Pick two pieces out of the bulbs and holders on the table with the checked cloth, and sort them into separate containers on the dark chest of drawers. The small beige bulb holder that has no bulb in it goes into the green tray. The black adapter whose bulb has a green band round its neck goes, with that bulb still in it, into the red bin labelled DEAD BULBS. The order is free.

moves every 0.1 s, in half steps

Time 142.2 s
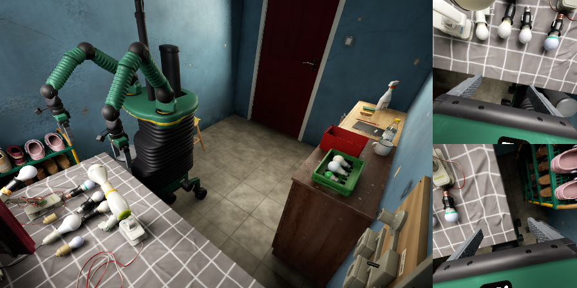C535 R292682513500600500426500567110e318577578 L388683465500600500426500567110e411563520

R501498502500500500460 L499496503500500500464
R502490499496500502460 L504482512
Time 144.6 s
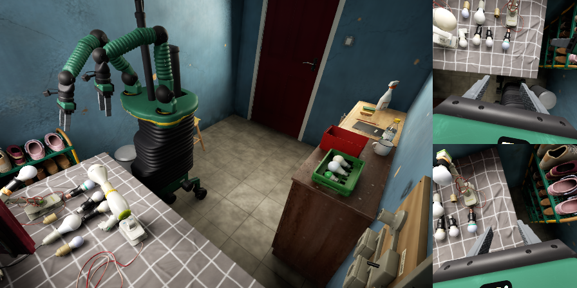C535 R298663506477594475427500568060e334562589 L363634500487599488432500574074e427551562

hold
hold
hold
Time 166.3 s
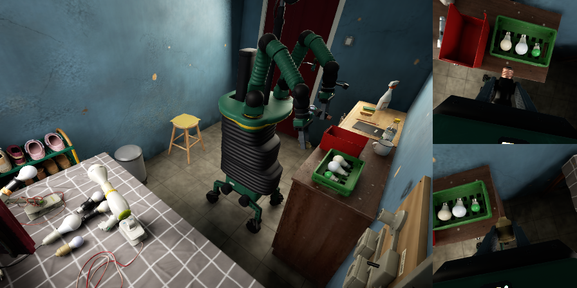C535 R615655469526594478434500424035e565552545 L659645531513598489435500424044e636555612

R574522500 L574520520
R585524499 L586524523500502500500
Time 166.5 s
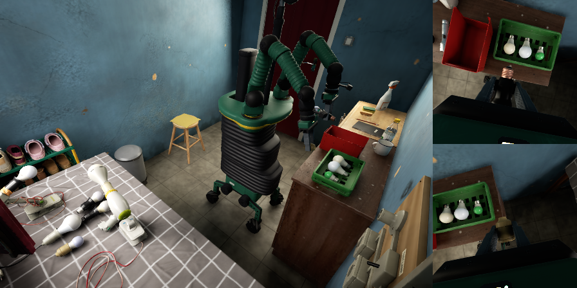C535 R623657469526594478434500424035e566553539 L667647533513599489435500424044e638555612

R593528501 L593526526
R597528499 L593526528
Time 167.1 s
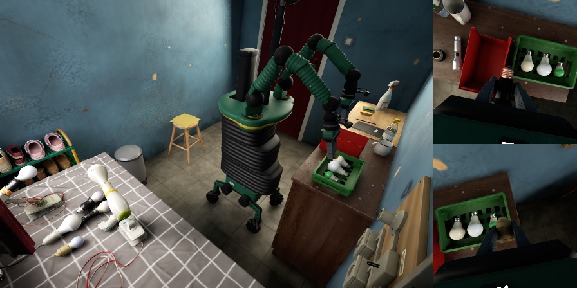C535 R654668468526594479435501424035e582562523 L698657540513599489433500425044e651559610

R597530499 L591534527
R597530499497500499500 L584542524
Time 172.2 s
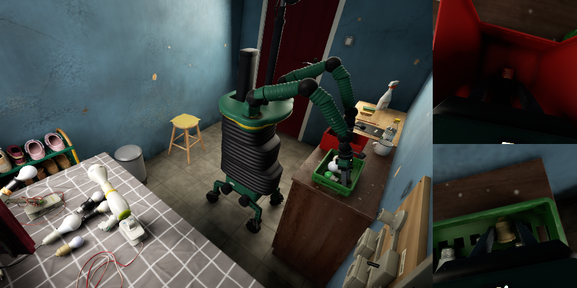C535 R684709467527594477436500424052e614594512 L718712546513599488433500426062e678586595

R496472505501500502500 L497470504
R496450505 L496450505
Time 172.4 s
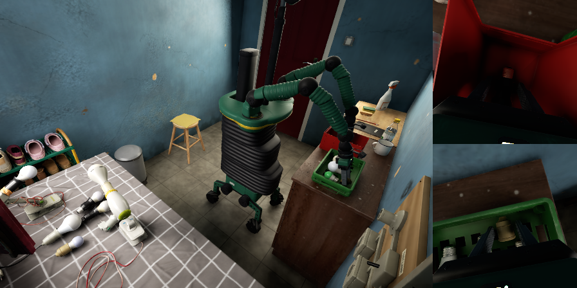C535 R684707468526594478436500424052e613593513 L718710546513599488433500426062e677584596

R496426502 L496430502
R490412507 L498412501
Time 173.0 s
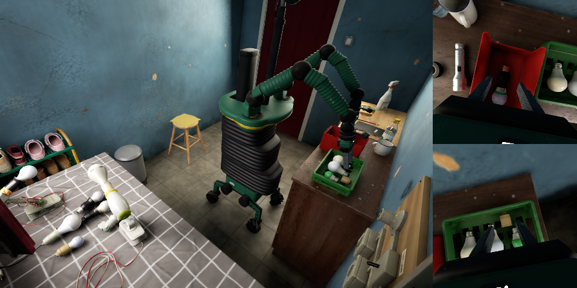C535 R678681473526594477436500424052e602574520 L716682548513598488433500426062e666569606

R451456541 L453426540
R466472529 L451444544
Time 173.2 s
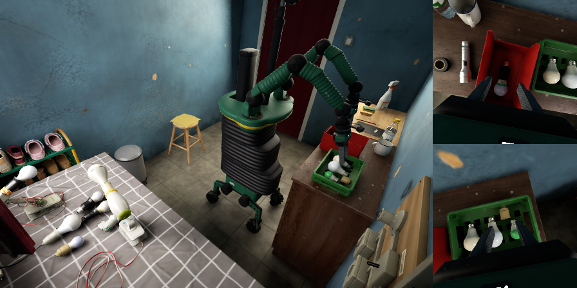C535 R673676478526594477436500423052e597569524 L712674552513598488433500426062e660563610

R482488514 L452460538
L466474526
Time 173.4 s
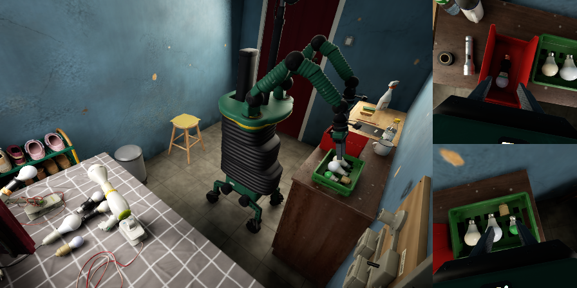C535 R671675479526594477436500424052e595567525 L707669556513598488433500426062e654559614

L484488513
hold
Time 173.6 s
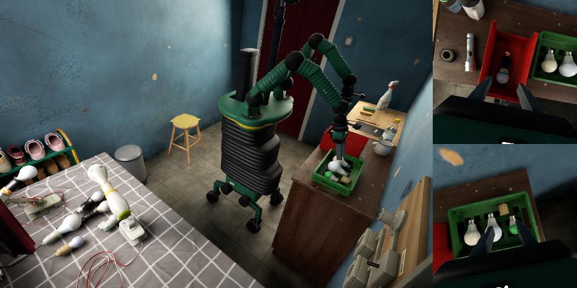C535 R671675479526594478436500424052e595567525 L705668557513598488433500426062e652558615

hold
hold
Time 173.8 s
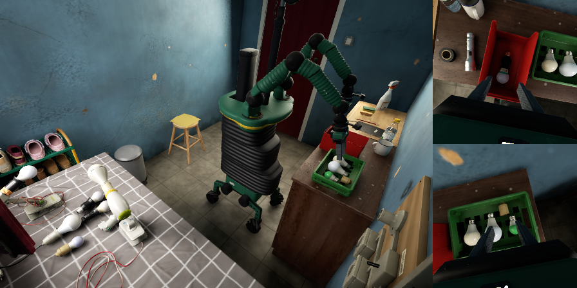C535 R671675479526594478436500424052e595567525 L705668557513598488433500426062e652558615

hold
hold
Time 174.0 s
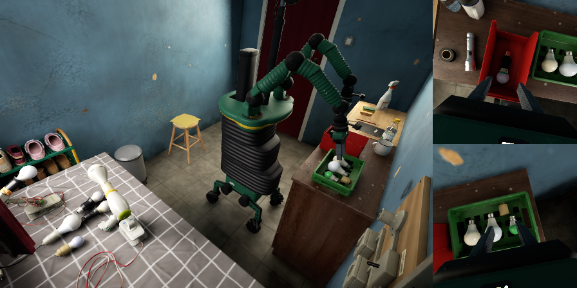C535 R671675479526594478436500424052e595567525 L705668557513598488433500426062e652558615

hold
hold
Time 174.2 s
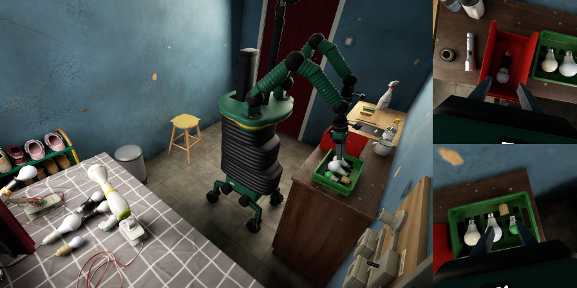C535 R671675479526594478436500424052e595567525 L705668557513598488433500426062e652558615

hold
hold
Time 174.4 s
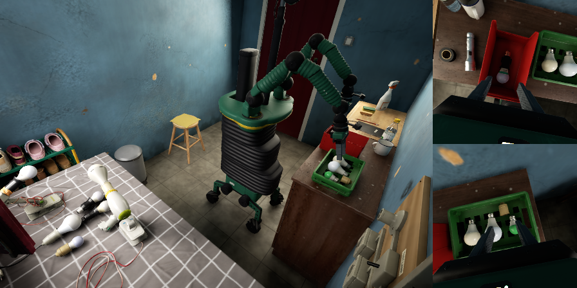C535 R671675479526594478436500424052e595567525 L705668557513599488433500426062e652558615

hold
hold
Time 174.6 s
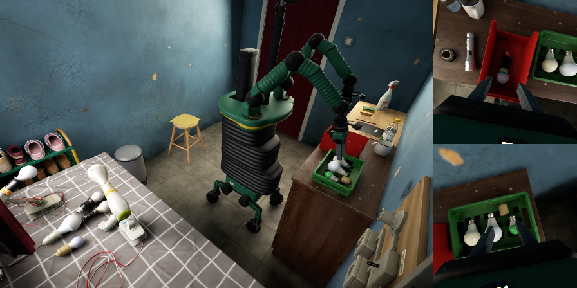C535 R671675479526594478436500424052e595567525 L705668557513599488433500426062e652558615

done
